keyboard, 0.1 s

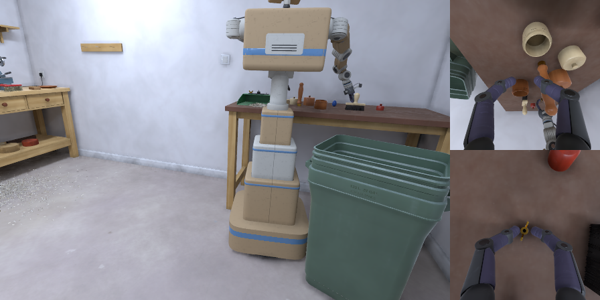R 969 239 1821, 44 89 -10, -21 0 -98, 19, tips 0 -17 146, 0 18 147. L 461 125 1813, 48 87 -11, 22 0 98, 31, tips 0 24 146, 0 -24 147. Base. Camera 1116, 1 32 95, 100 -2 0

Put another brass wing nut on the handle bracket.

R> x19 thumb 0 1 0 index 0 -2 0 L> x1
